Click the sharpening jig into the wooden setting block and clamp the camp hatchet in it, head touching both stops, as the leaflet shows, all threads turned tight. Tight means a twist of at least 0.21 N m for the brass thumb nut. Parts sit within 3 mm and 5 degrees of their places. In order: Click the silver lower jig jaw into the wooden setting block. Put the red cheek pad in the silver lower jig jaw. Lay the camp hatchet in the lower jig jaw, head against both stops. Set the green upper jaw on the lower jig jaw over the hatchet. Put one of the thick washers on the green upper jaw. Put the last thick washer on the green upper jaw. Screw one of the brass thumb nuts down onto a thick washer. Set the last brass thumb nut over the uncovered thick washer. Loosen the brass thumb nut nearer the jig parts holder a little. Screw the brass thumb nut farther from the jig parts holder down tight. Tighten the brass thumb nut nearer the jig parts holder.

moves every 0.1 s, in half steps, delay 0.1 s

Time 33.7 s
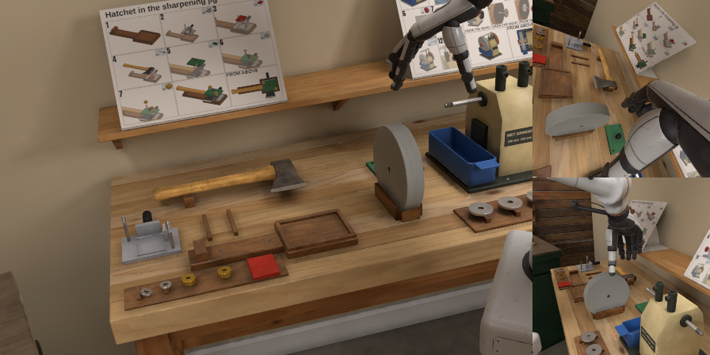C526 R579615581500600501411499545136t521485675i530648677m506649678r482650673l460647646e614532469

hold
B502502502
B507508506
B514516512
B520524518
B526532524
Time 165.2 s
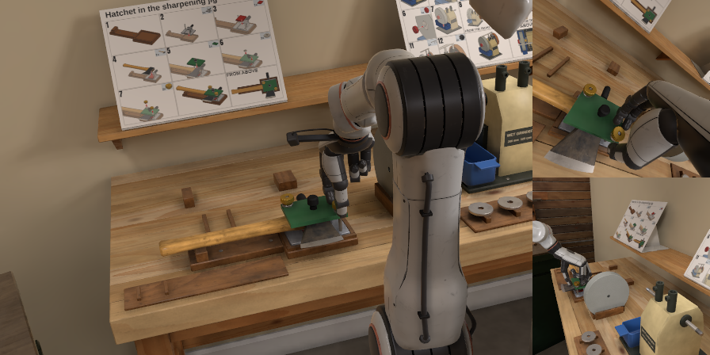C526 R520659537501600499489501599036t521537677i534594678m509594678r486557594l470555585e536560409

R500500500499462502500
R500500500501462502500t500504500i500495500m500496500
R500498500501464502500m500495500
R499500498499472502500t500504500i500494500m500495500
R499500498499486502500t500503500i500494500m500495500
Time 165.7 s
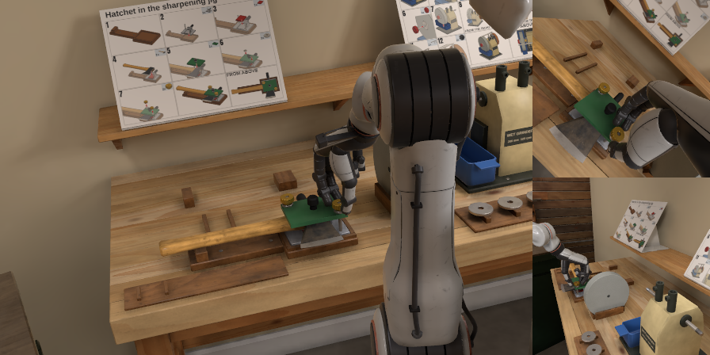C526 R520658538501600500455501589029t522541676i534590678m509591678r486557594l470555585e535560413

Rt500503500i500494500m500495500
R500498500t500498500i500494500m500495500
Rt500503499i499497499m500498499
Rt501517495i498492496m499493496r500500497l501500497
Rt503531490i497487494m499488493r500500496
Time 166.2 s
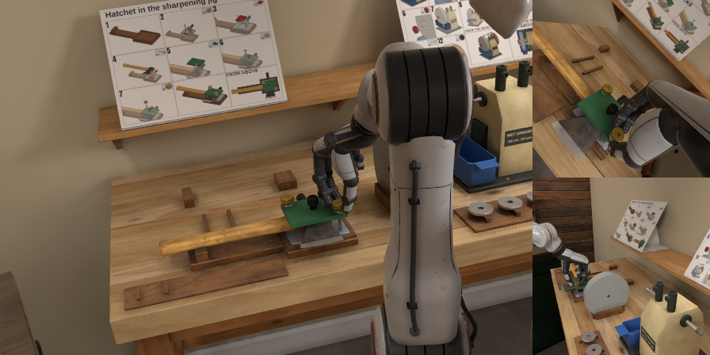C526 R520658538500600500449500586023t521541676i534585679m509586679r486557594l470555585e535560415

Ri497486495m499488494r500500496l501501496
Rm500488495r500500496l501501496
Rt503529490i497485495r500500496
Rm500487495r500501496l501501497
Rt503530489m499487494r500501496l500501497
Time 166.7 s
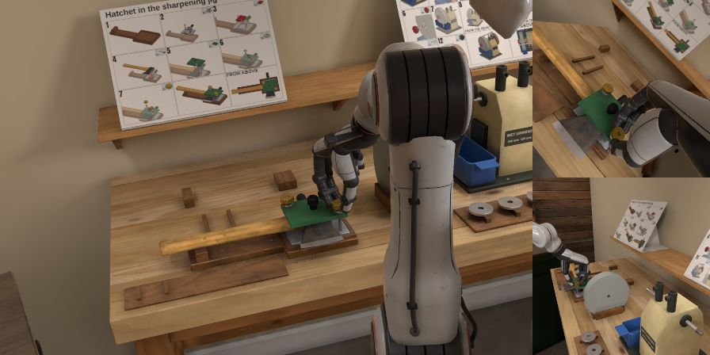C526 R520659538500600500449500586020t522544676i533585678m509585677r486557588l470557579e535560415

Rt503531489i497484494m499486494r500501496l500501497
R498498499500512500500r499501496l500501497
R500498500500530500500t503532489i497483494r499501496l500501497
R500498500500538500500r499501497
R498498499501538498500
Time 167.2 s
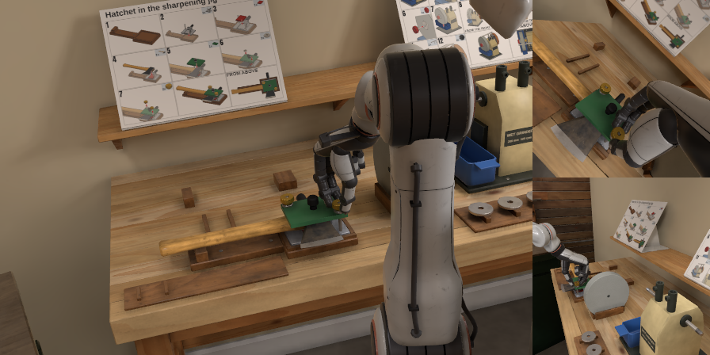C526 R520659538500600499459501591019t522544676i533585678m509585677r486558582l469558574e535560413

R498500499501538498500r500502499l500501499
R498498499501538498500
R498498499501538498500
R498500499501540498500
R498498499501542498500
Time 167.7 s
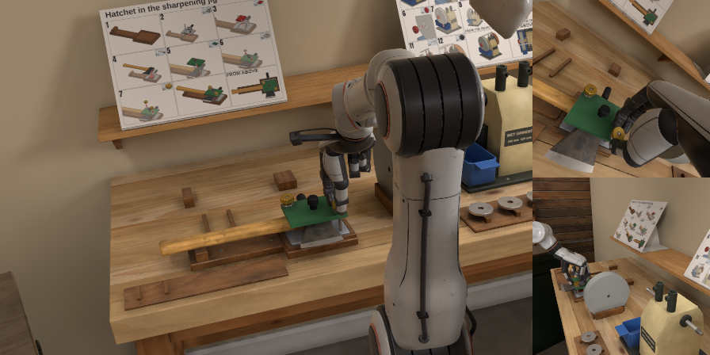C526 R520659538500600499494501600019t521545676i533584678m509585677r486560580l469560572e536560408

R500498500501542498500
R500500500499544498500
R500498500499552498500
R500498500499556498500
R500498500501556498500
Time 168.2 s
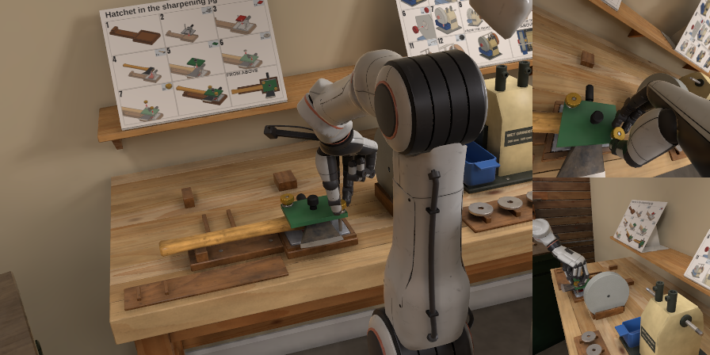C526 R520659538499600500536501593019t521545676i533584678m509586678r486560580l469560572e536560410

R500498500499556498500
R500498500499556498500
R500498500499558498500
R500498500499558498500
R500498500496556499500
